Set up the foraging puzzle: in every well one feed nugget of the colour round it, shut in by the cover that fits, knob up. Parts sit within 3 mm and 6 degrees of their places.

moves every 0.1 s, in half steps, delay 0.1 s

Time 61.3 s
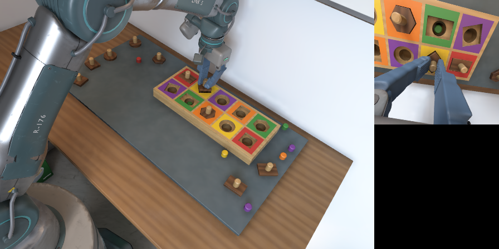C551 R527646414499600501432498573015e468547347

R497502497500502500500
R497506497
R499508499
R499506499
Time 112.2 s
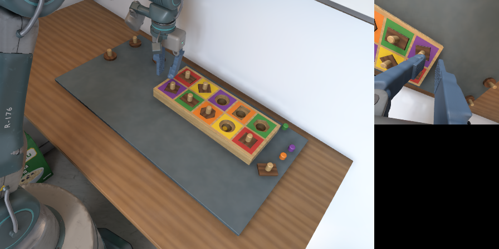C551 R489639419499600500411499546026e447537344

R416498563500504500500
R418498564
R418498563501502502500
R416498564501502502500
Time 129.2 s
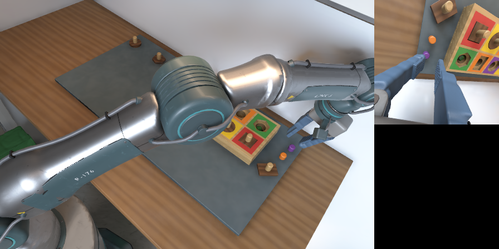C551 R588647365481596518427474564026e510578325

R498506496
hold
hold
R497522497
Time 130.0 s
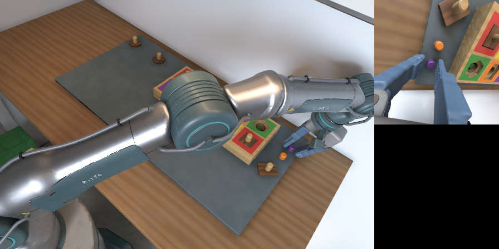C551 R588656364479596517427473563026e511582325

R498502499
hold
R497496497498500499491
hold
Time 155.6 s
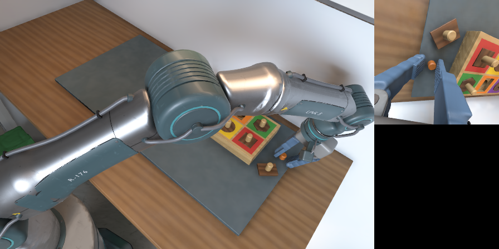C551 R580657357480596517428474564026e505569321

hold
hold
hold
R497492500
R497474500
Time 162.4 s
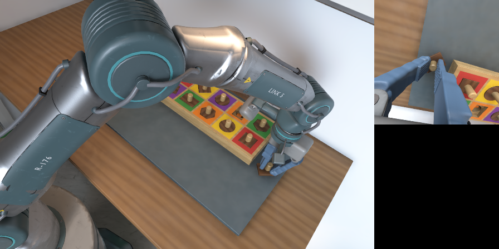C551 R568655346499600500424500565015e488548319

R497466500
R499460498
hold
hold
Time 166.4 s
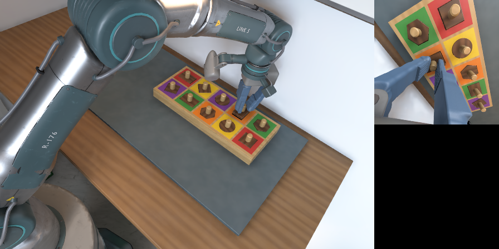C551 R553646388498600500401498489015e481550337

R498506500
R498500500
hold
hold
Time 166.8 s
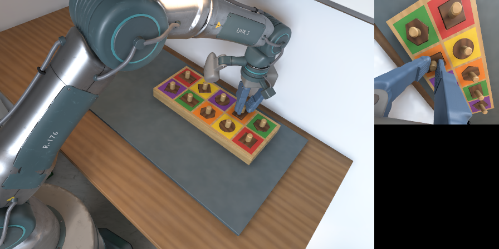C551 R553648388498600500401498489015e481551337

R496502500
R498504500500500500511
R498504500
hold
hold
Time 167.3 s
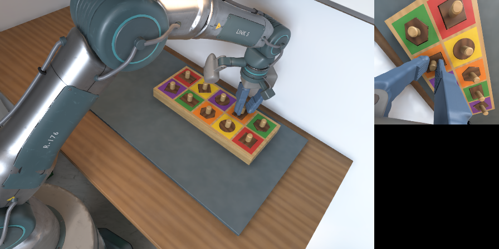C551 R553649388498600499401498489026e481551338

hold
hold
R494472497
R490446497
R492430499
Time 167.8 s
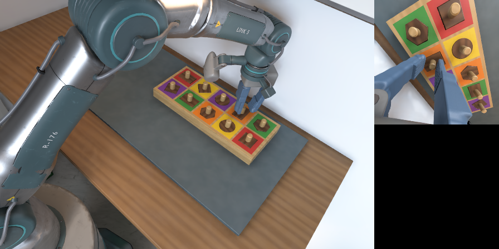C551 R552643388498600500401498489026e479549337

R496436502
R498460500
hold
R498496500
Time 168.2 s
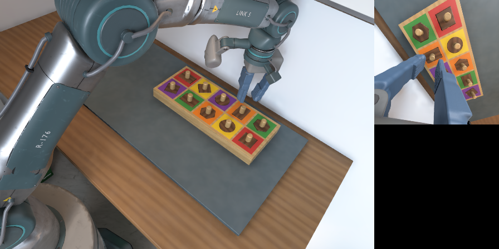C551 R552635388498600500401498489026e478547336

hold
hold
hold
hold
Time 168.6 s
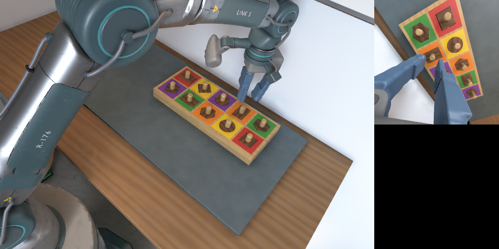C551 R552635388498600499401498489026e478547336

hold
hold
hold
hold
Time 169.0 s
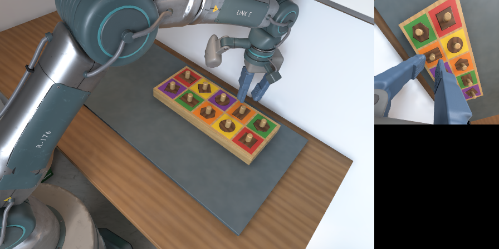C551 R552635388498600499401498489026e478547336

done
